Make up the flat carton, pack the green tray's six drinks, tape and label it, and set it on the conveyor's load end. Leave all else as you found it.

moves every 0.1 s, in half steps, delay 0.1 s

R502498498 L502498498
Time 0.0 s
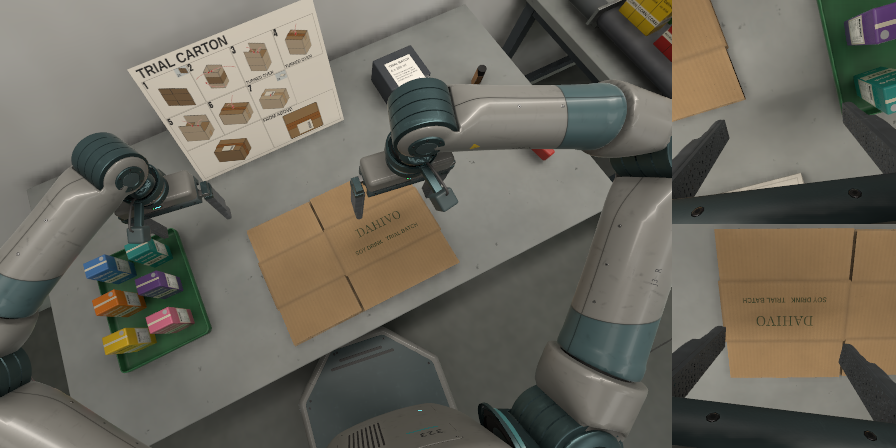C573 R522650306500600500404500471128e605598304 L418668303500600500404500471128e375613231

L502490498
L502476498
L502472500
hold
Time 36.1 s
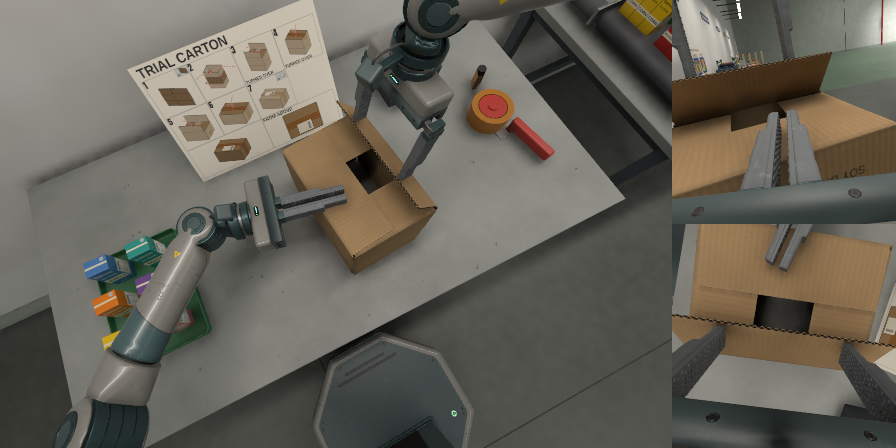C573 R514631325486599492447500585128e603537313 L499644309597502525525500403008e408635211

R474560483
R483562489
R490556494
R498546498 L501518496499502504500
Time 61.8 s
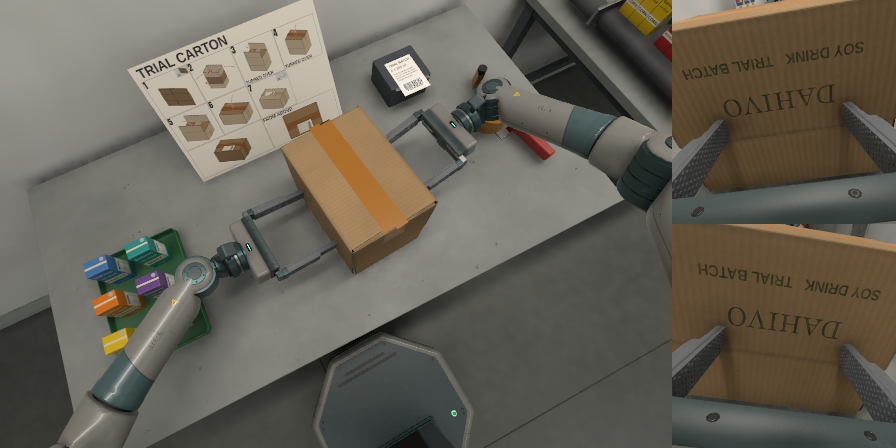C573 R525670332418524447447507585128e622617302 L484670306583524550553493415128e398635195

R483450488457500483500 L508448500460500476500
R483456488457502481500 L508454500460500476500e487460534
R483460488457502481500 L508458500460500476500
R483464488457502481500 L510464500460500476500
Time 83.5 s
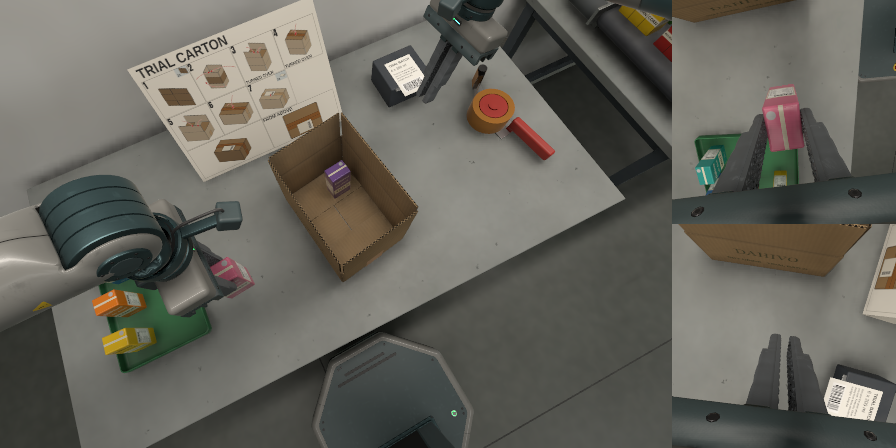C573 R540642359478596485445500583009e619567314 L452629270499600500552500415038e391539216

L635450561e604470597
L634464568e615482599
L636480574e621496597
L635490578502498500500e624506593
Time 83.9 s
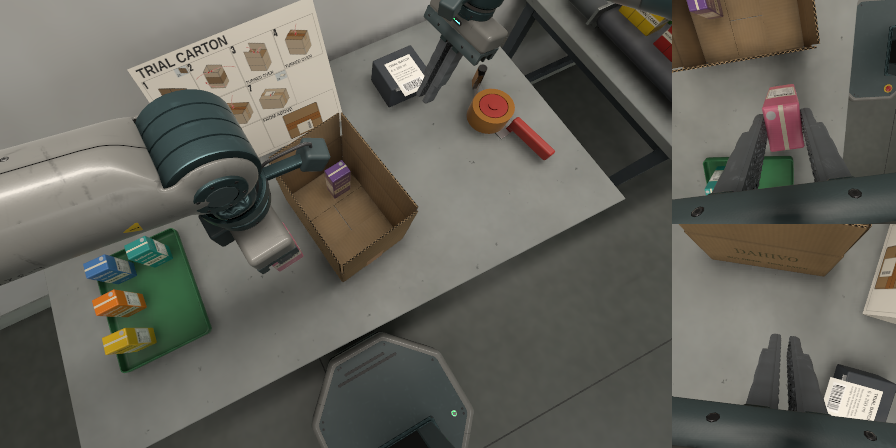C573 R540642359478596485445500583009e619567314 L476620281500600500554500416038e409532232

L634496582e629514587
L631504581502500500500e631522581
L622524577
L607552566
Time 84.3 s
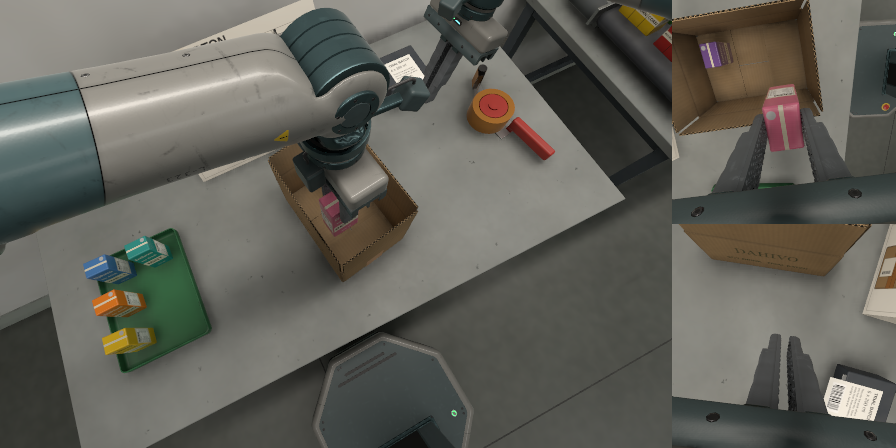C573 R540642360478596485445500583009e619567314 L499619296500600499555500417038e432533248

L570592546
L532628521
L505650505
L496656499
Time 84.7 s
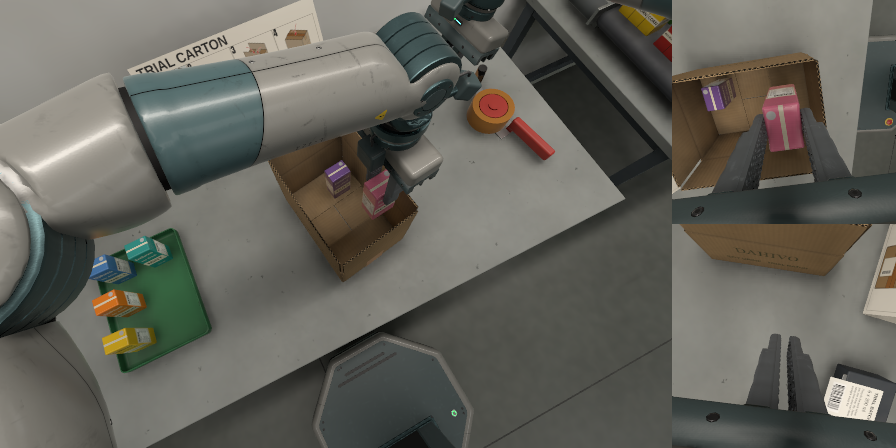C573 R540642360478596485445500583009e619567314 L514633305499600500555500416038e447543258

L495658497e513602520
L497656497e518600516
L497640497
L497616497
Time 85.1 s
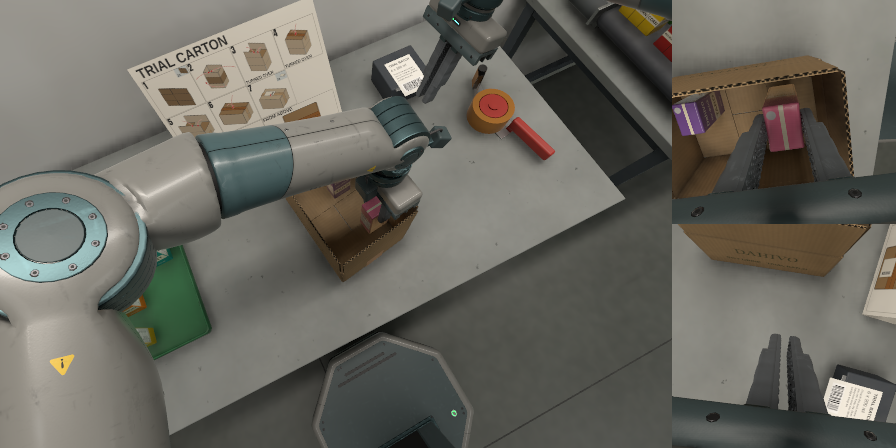C573 R540642359478596485445500583009e619567314 L514661306500600500555500416038e449560262

L497578497
L497544497
L497516497
L499504496500500500516
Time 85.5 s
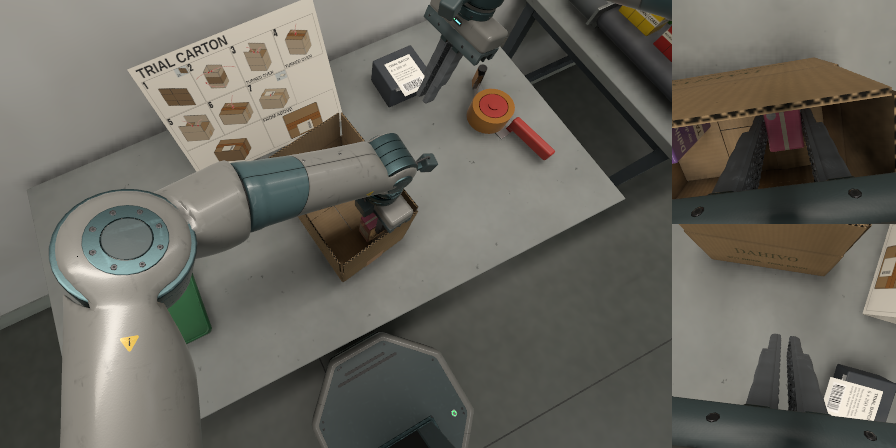C573 R540642360478596485445500583009e619567314 L514677306500600500555500416038e451571263

hold
L499498496
hold
hold
hold
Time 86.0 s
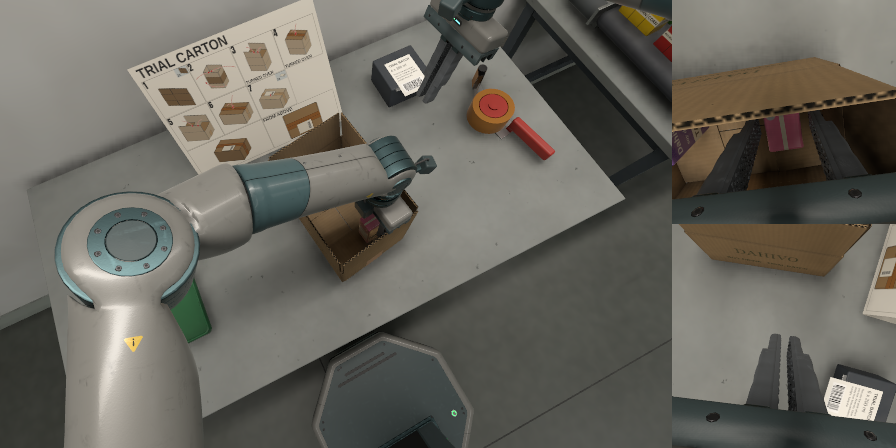C573 R540642359478596485445500583009e619567314 L514678306500600500555500416054e451572263

hold
hold
hold
L497498497
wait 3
L499444496
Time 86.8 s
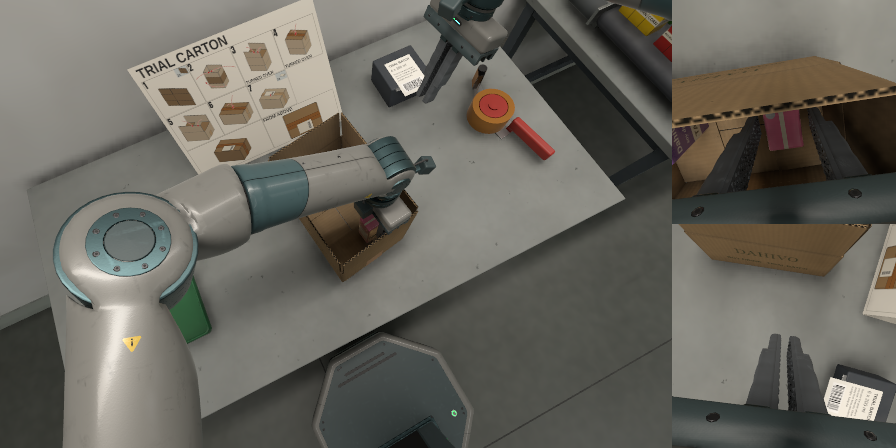C573 R540642359478596485445500583009e619567314 L514678305500600500555500416054e451572263

L499392496
L499352496
L497346495
L487350489500500500500e477406481
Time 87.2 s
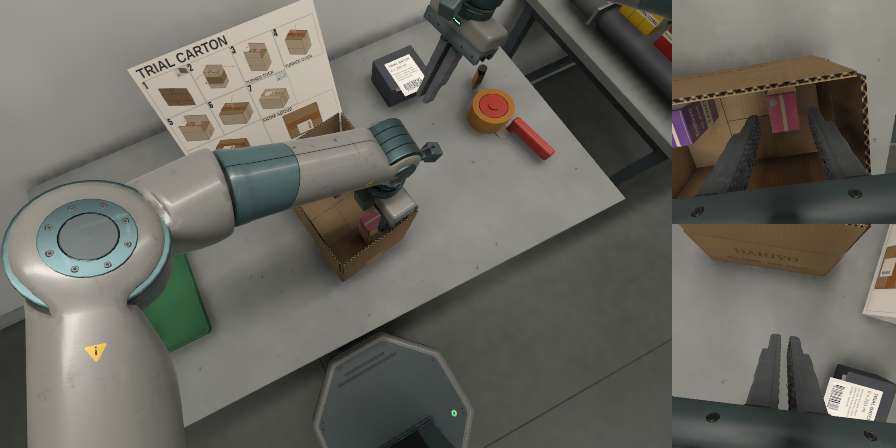C573 R540642360478596485445500583009e619567314 L514664306500600500555500416054e449562262

L470362478e463412474
L436406455e432430462
L402452432
L377486419
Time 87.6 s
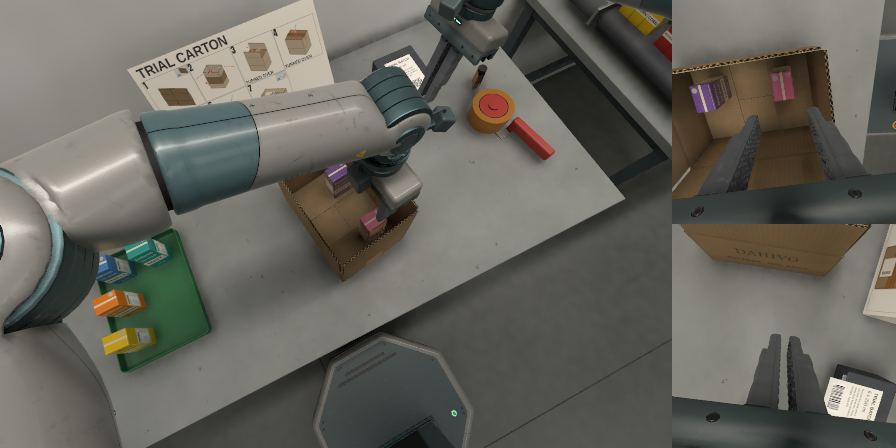C573 R540642360478596485445500583009e619567314 L509640302500600501555501416054e441546257

L368500417
L364508425
L359514438498500500503e384504424
L354520462498502500500e395512426
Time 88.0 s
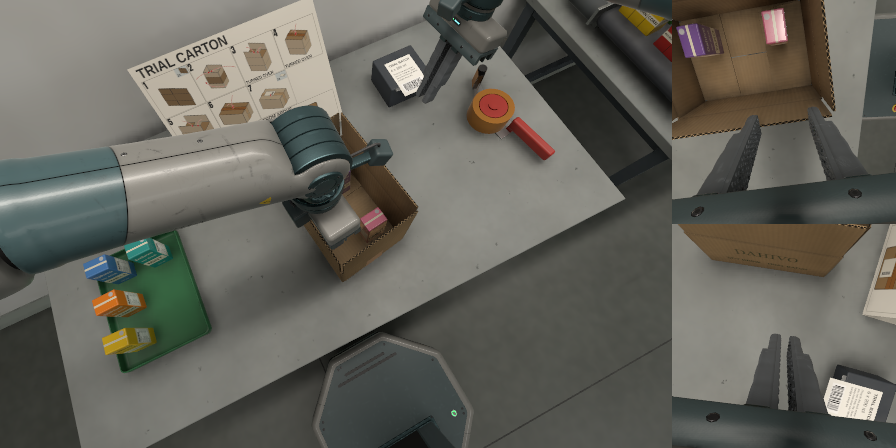C573 R540642359478596485445500583009e619567314 L487639289500600501555501416054e420542245

L350526483
L350530499498504500500
L348532506498504500504
L348532510
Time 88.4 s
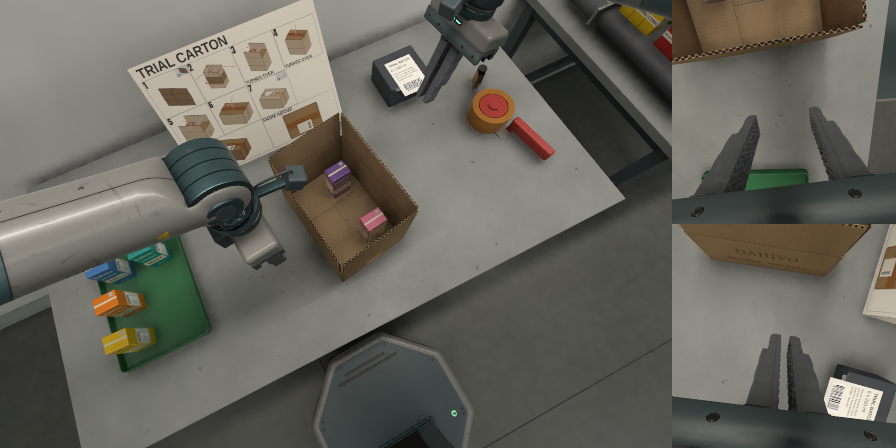C573 R540642359478596485445500583009e619567314 L462643285501600501554500416057e402545231

L349530512500502502500e444532443
L351532512500504502500e453530449
L351530514502504502504
L349530514502504502500
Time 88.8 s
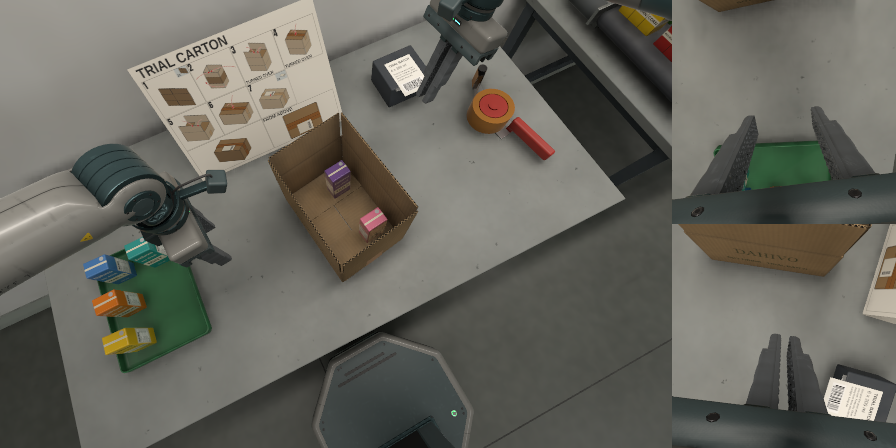C573 R540642359478596485445500583009e620567314 L435649287501600500552500414061e391551220

L349530512
L349532512500504502500
L349532512500504502504
L351532512e490542494
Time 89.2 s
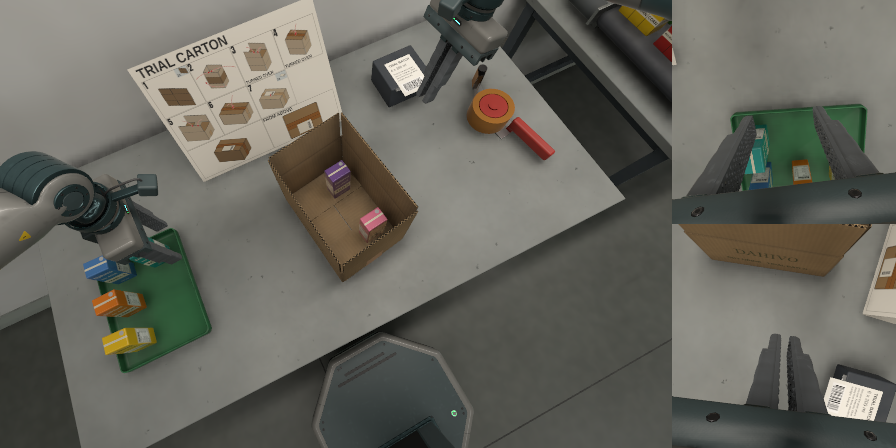C573 R540642359478596485445500583009e620567314 L409655289501600500550500413065e384557212

L359528512500502502500e496540501
L401520508e501528506
Le504516507
L488500501
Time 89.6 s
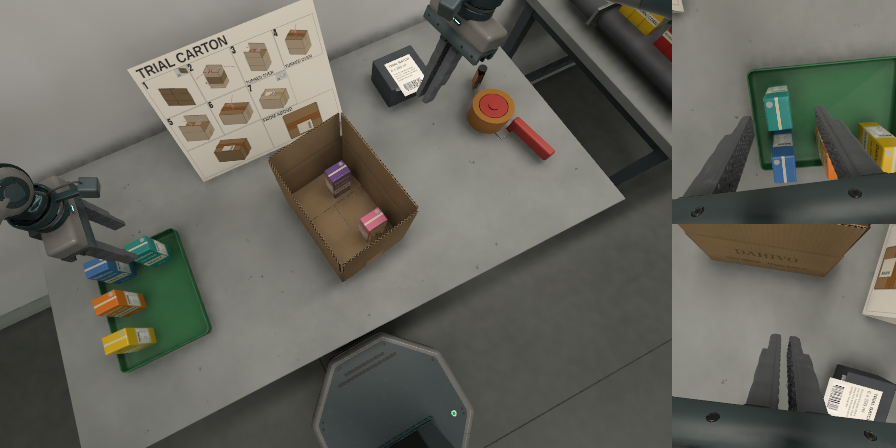C573 R540642359478596485445500583009e620566314 L384660291501600500548499413069e382564211

L500496500
hold
L502504500
L502538502500502502500
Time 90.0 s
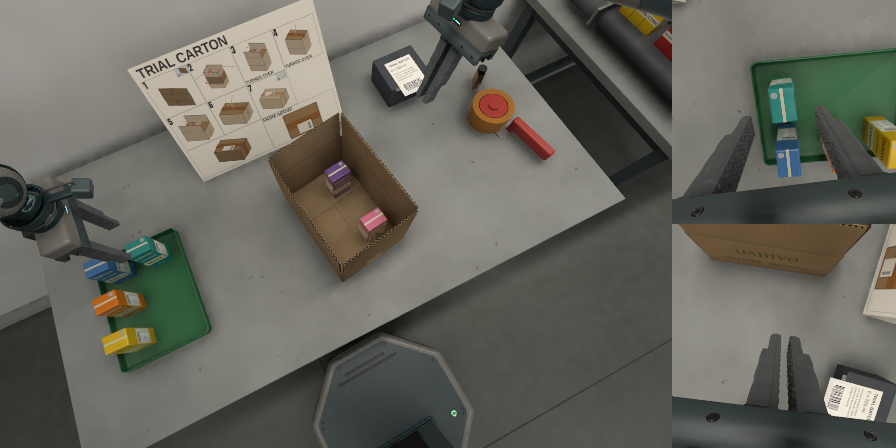C573 R540642359478596485445500583009e620567314 L383660292500600500548500412069e383564211

L502574502500504502500
L502598502
L500596500
L500564498502502500500
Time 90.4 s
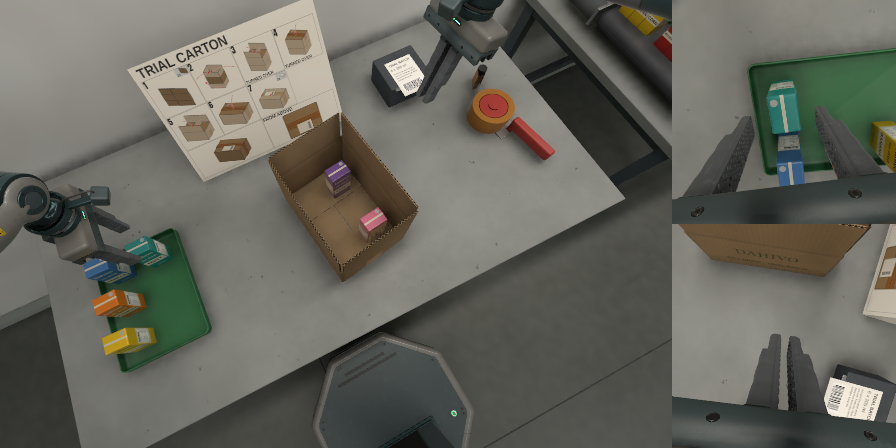C573 R540642359478596485445500583009e620567314 L383671292499600500547500412069e384570213

L499530496
L502506498
L502498498500500500464
hold
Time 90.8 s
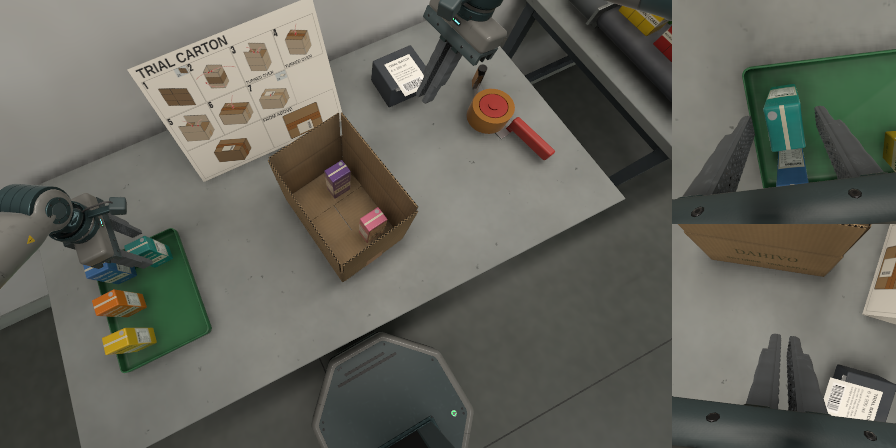C573 R540642359478596485445500583009e620567314 L383679292500600501546501411069e384575214

hold
hold
hold
hold
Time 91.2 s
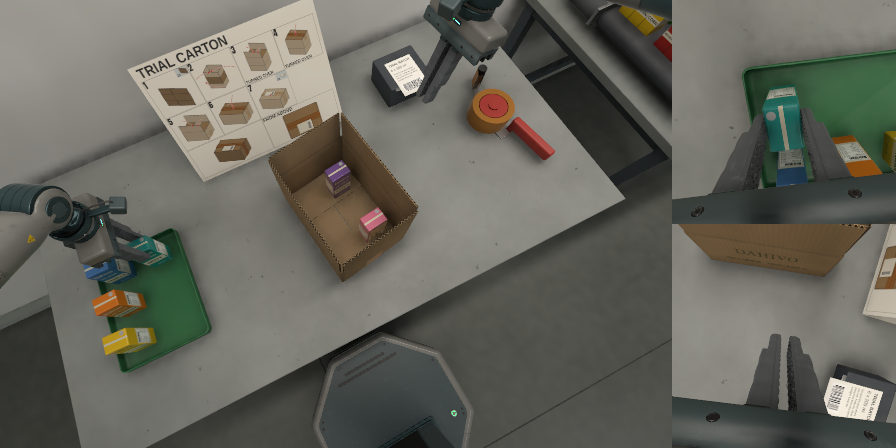C573 R540642359478596485445500583009e620567314 L383679292500600500546500411038e385575214

hold
hold
L502498500
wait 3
L507448496
Re489502505 L518400496e494438491
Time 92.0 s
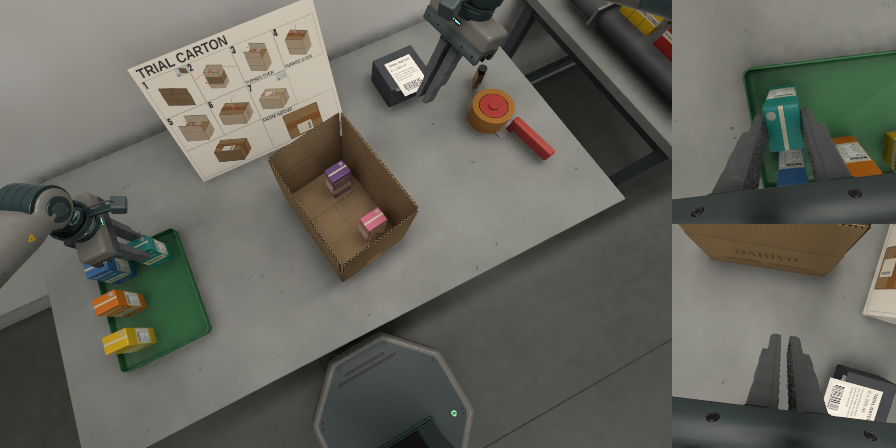C573 R540642359478596485445500583009e620567314 L383679293500600500546500411038e385575215

L548372495502498502500
L582380491500496500500
L610398489500496500500
L623408492498496498500
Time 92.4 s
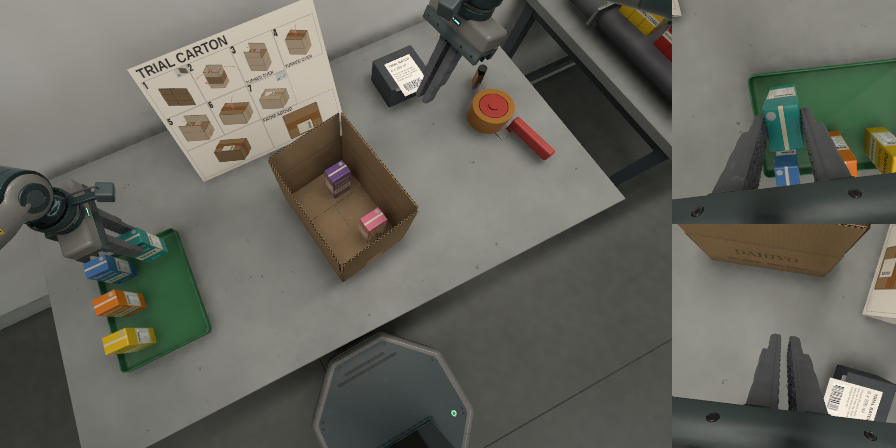C573 R540642359478596485445500583009e620567314 L390662292499600501547501412038e383563212

L629416491498496498500
L631418490500494498500e529442530
L631418489500494500500
L633416490
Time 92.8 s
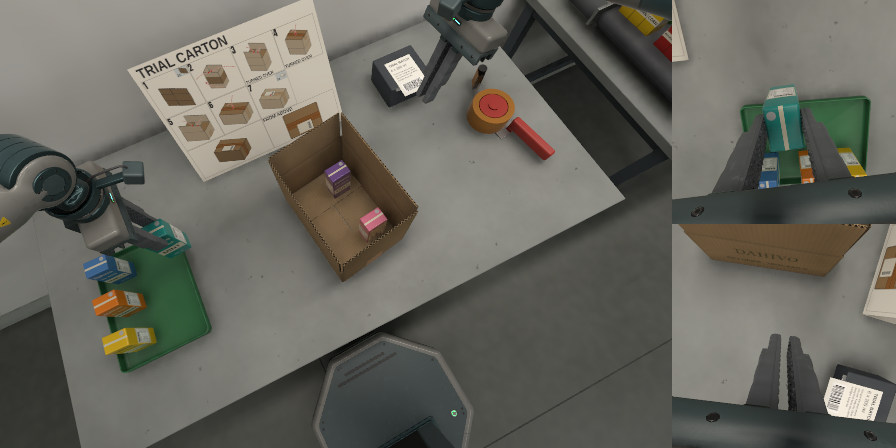C573 R540642360478596485445500583009e620567314 L412647291499600501550501413038e386552214

L633416490500496498500
L634418492500496498500
L633424496500494498500e559446550
L634430504
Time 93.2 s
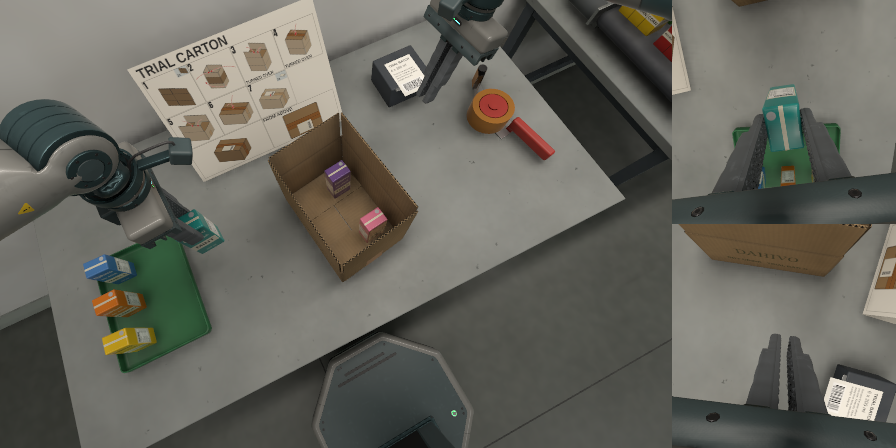C573 R540642359478596485445500583009e620567314 L435632290499600501552501415038e393542219

L637440516500496500500
L638450530
L638466546500498500500
L635478559e610494586
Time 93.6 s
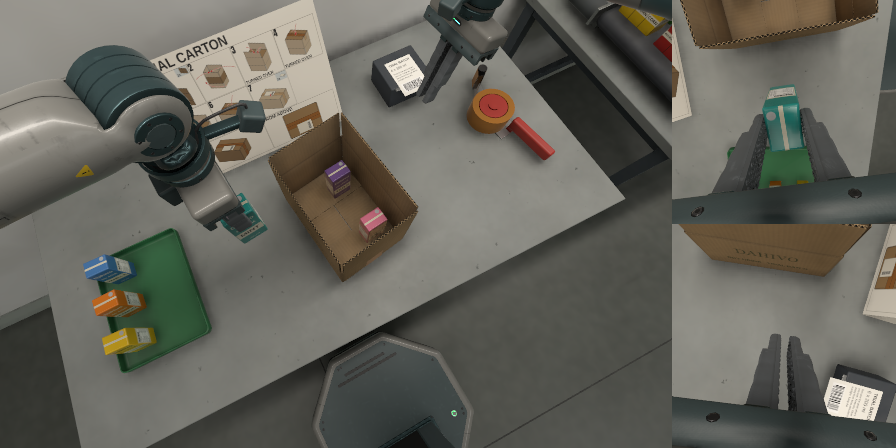C573 R540642359478596485445500583009e619567314 L459622293499600501554501416038e406533230

L631490569e618506586
L630496575e623514581
L628500577e627526578
L624506576e629532571
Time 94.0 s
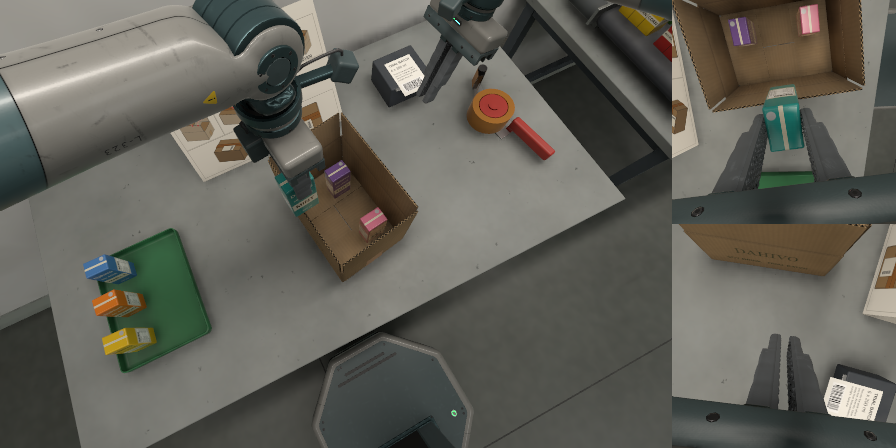C573 R540642360478596485445500583009e619567314 L482619306499600500555500416038e426533245

L605536566e615550564
L583572551e592566553
L548612530e556582540
L518634514e529588530
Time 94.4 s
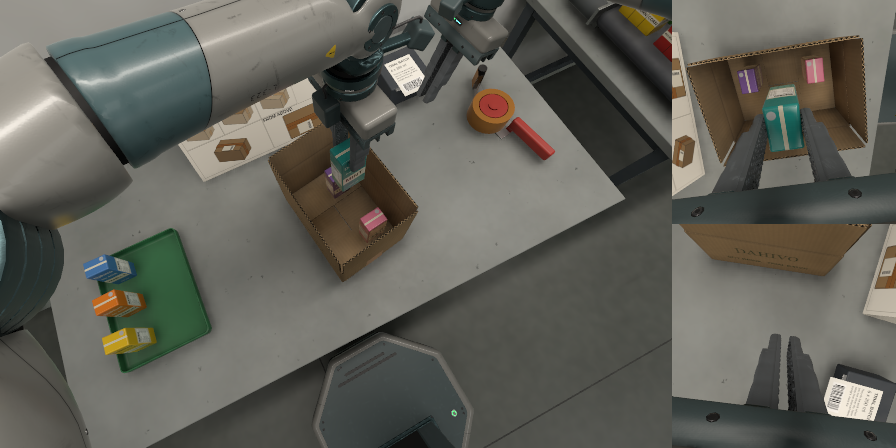C573 R540642360478596485445500583009e619567314 L502625318499600500555500416038e446540257

L500646502e511594522
L495650497e508600519
L497650497e514600515
L497648497e520602514
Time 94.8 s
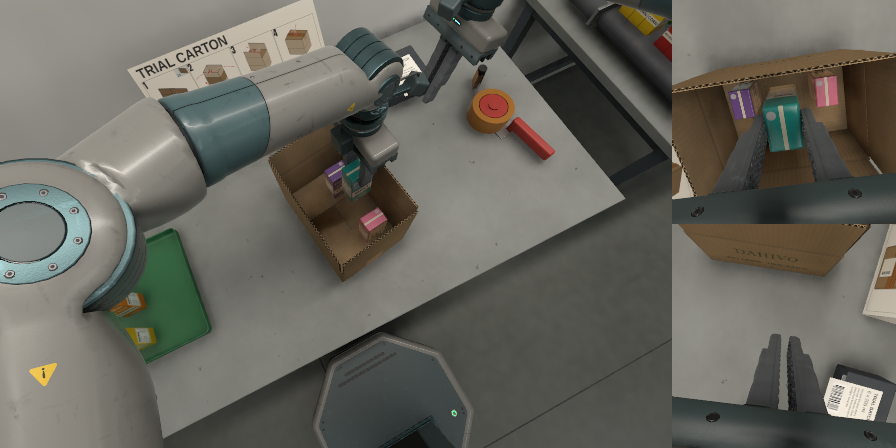C573 R540642360478596485445500583009e619567314 L505650321499600500555501416038e450555261

L497632497e519592510
L497610497
L497572497
L497538497
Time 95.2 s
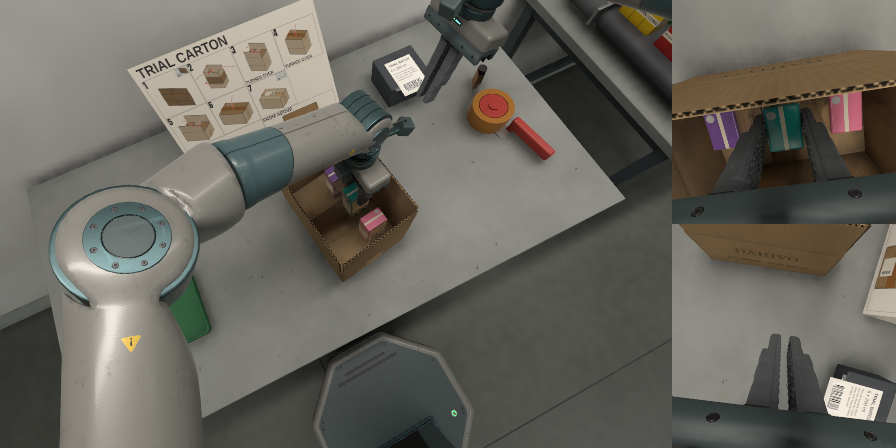C573 R540642360478596485445500583009e619567314 L505674321499600500555501416038e453571263

L497514497
L497504497500500500516
L499502496
hold
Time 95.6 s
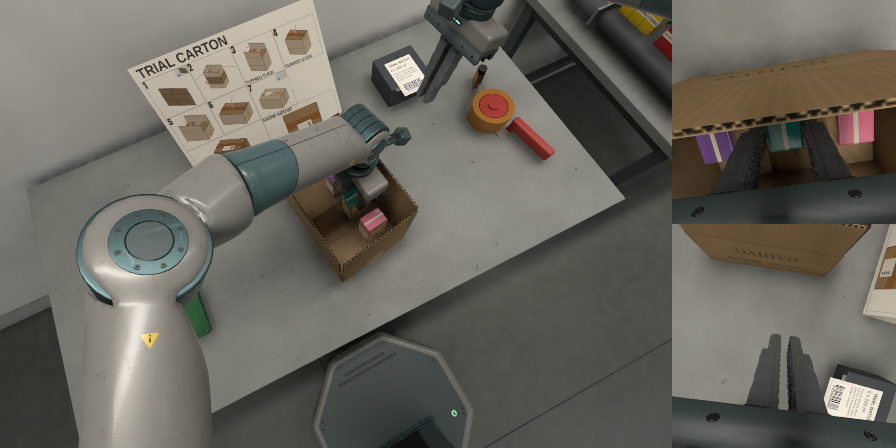C573 R540642359478596485445500583009e619567314 L505679321499600501555501416052e453575263

hold
hold
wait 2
L497498497
hold
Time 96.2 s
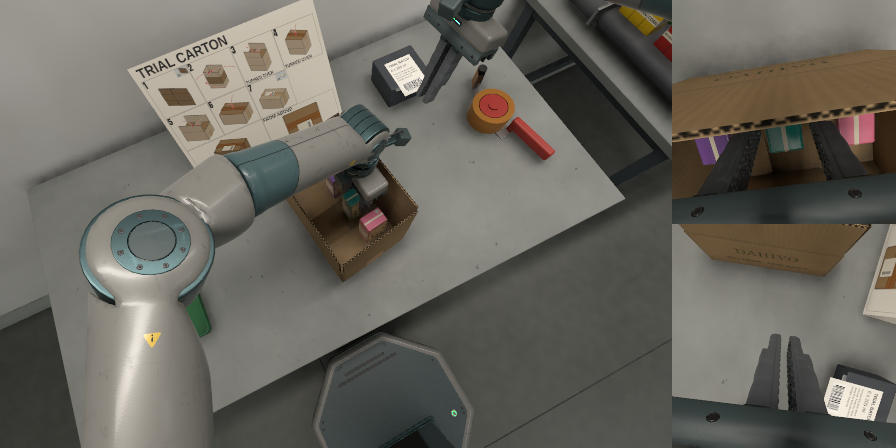C573 R540642359478596485445500583009e619567314 L504680321499600500555501416054e453575263

L497498497
L497496497
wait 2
L499498496
L499490496
L499448496
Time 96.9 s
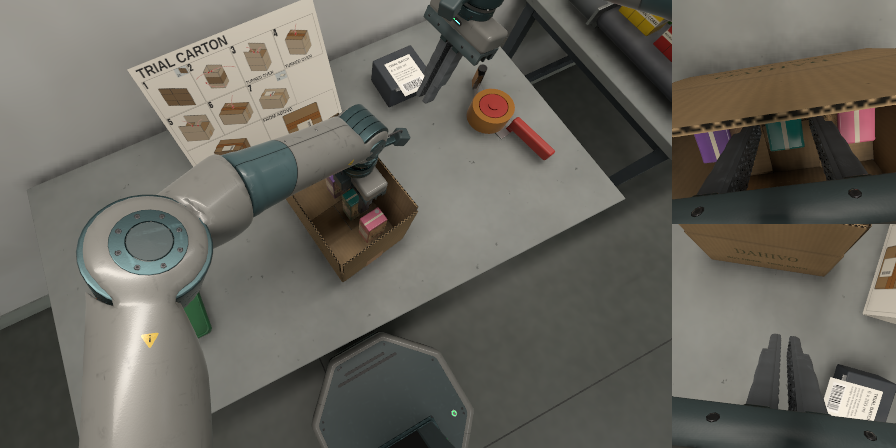C573 R540642359478596485445500583009e619567314 L504680321499600500555501416054e453575263

L499396496
L499360496
L501348494
L494350491
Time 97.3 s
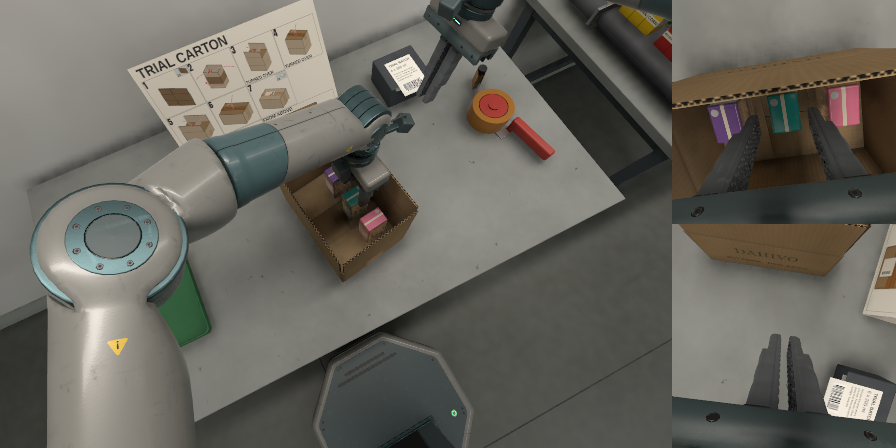C573 R540642360478596485445500583009e619567314 L504666320499600501555501416054e450565262

L482358484e477410481
L446398463
L410442439
L384480422
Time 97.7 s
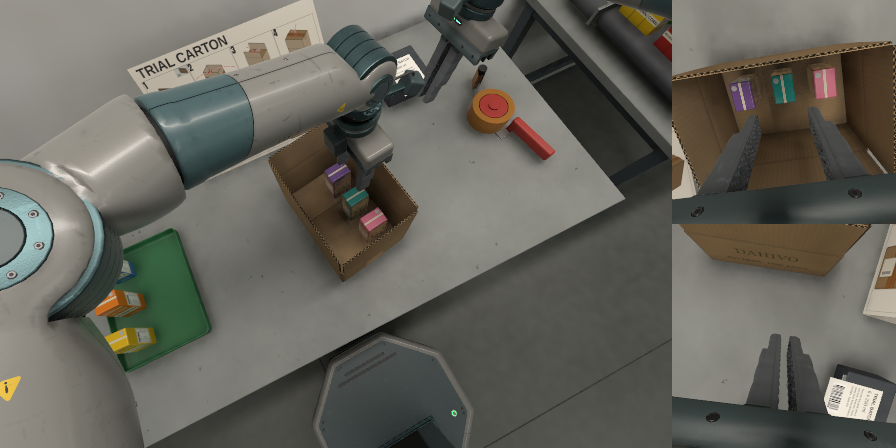C573 R540642360478596485445500583009e619567314 L501642318499600501554502416054e445549258

L372494416
L370504415
L372508414498500500503e385494428
L372514416498502500500e392498424
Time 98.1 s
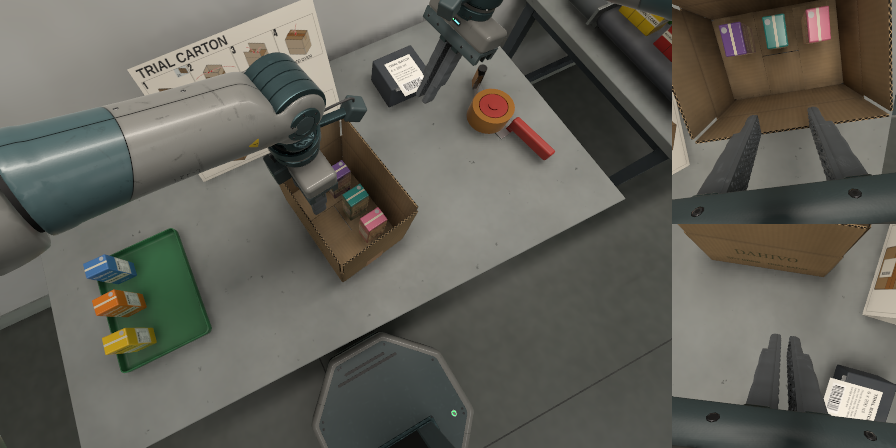C573 R540642359478596485445500583009e619567314 L480639305499600501555501416054e423543247

L373518418498504500500e395502417
L373524420498506500500e401510416
L371526419498506500503e403514409
L371528421498506500500e409520406
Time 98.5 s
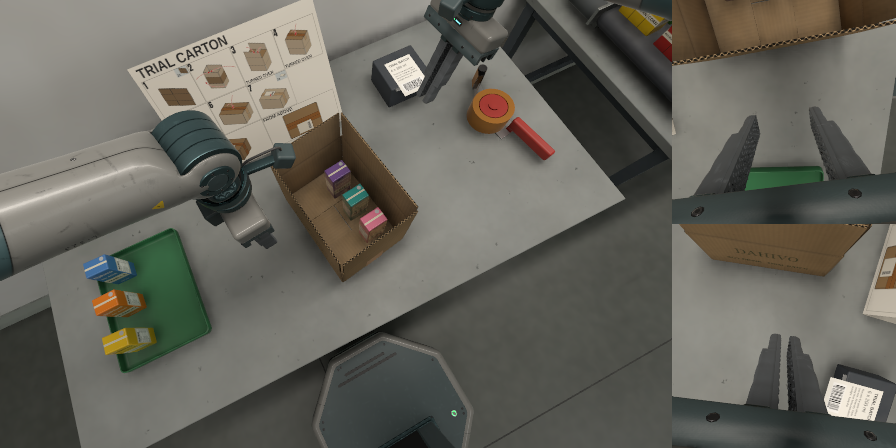C573 R540642359478596485445500583009e620567314 L458643291499600501553501415057e404542232

L373528420500506500500e416522402
L373528420500506500500e421522397
L373528422500506500504e429524397
L373528420498506500500e435526394
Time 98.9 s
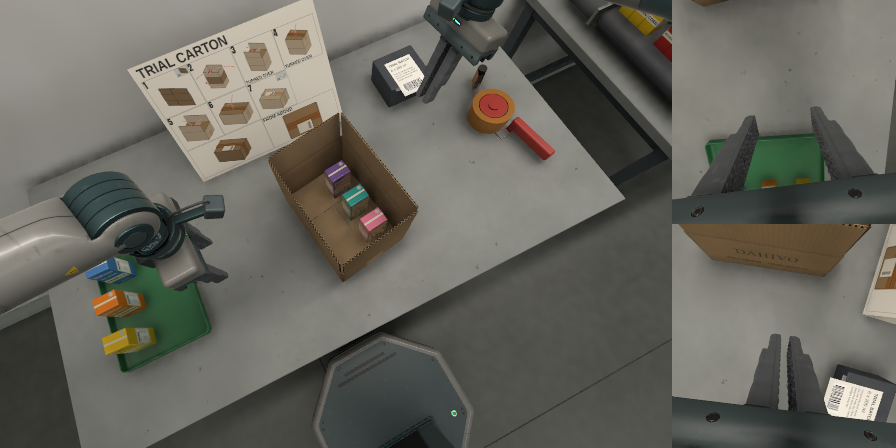C573 R540642359478596485445500583009e620567314 L435648277500600501549501413060e388545214

L373530420498506500500e443528394
L373528422498508500500e443548386
L372528423500506502503e448556381
L371528421500506502500e460548388
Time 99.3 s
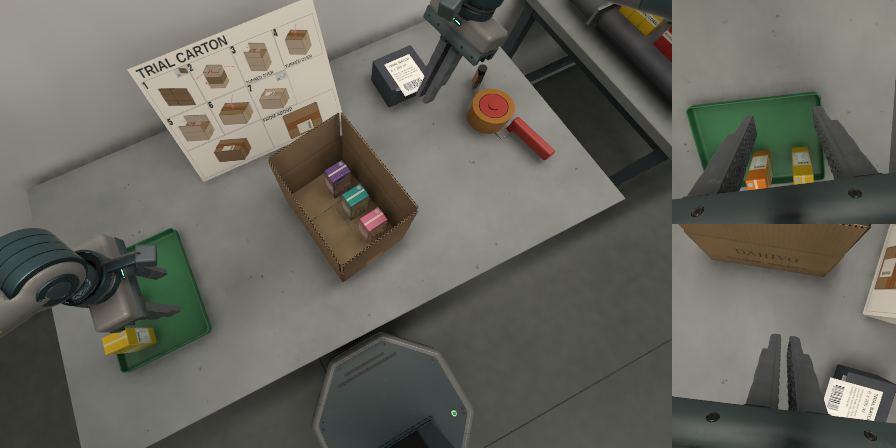C573 R540642359478596485445500583009e619567314 L413653263500600501546501411064e377550194

L371528421500506502500
L373528422498506502500
L381526427498506502500e482542406
L419518449e489536435
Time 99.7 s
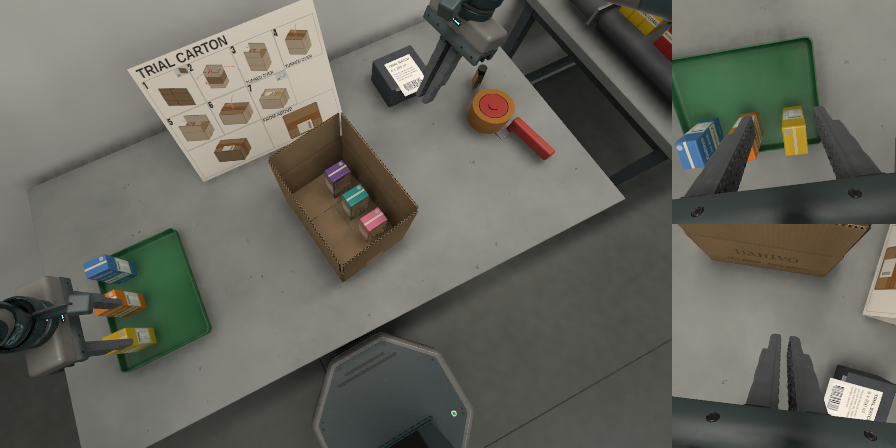C573 R540642359478596485445500583009e619567314 L391658250500600501542501409067e370558173

L459508472500502500503
hold
hold
hold
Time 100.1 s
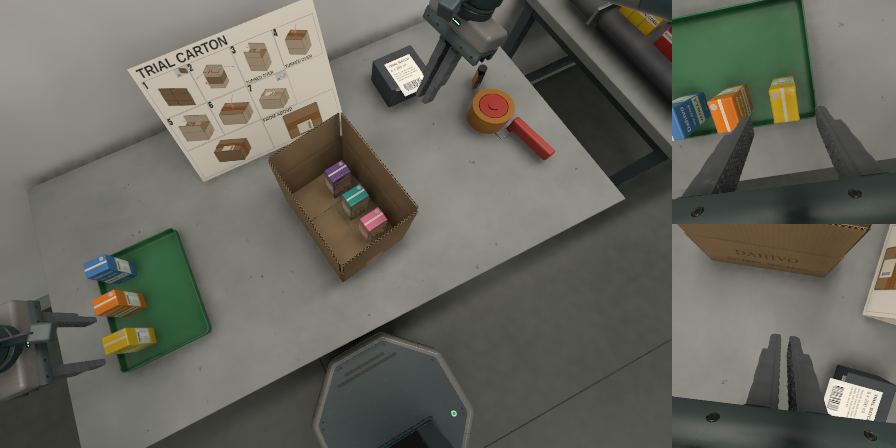C573 R539642359478596485445500583009e619567314 L380661243500600501540501409070e369563163

hold
hold
hold
hold
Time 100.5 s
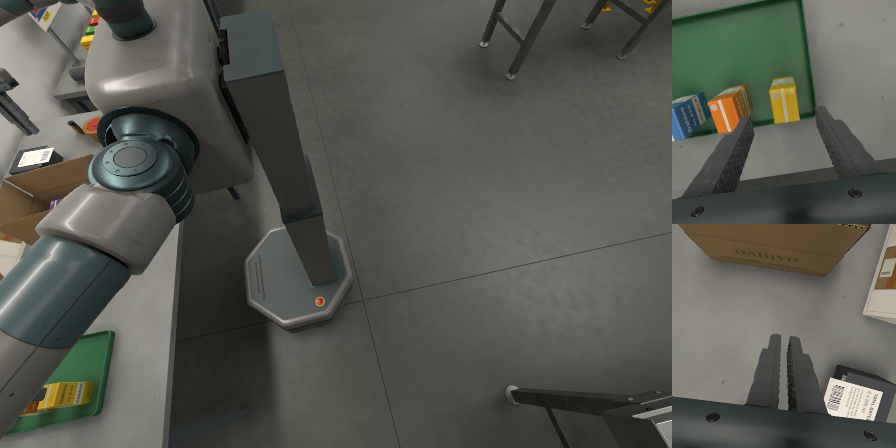C562 R247652420509596475406500466009e310578486 L322671237499600500598501518070e396573207

hold
L500498504
hold
hold
hold
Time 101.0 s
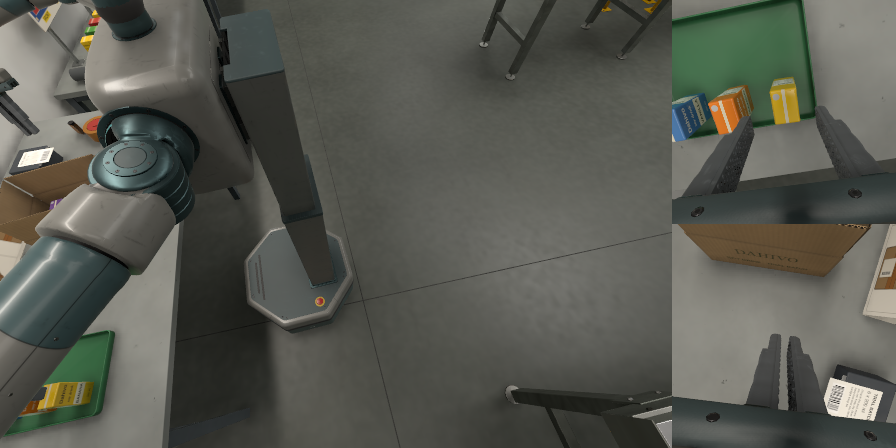C562 R247652420509596475406500466009e310578486 L321671237499600500598501517070e396573207

hold
L504538500
L506576499
L506600499499502498500
L502594499
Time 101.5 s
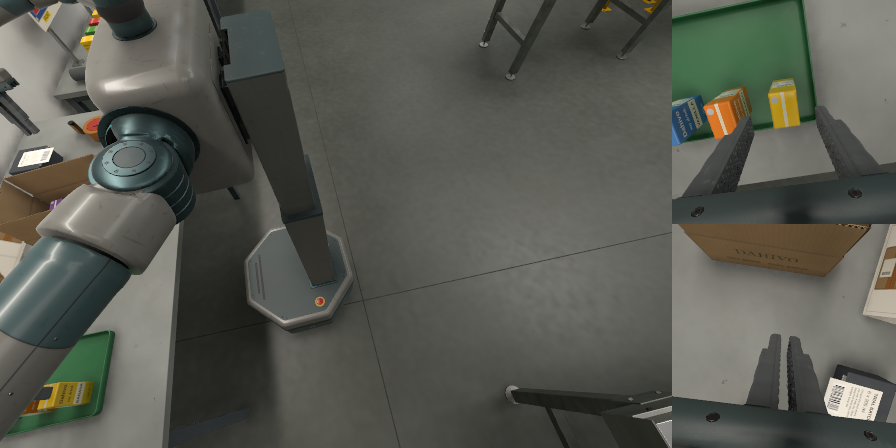C562 R247652420509596475406500466009e310578486 L322677237500600500598500517070e395576207

L502564499500500500500
L503530501
hold
L503498501501500502463
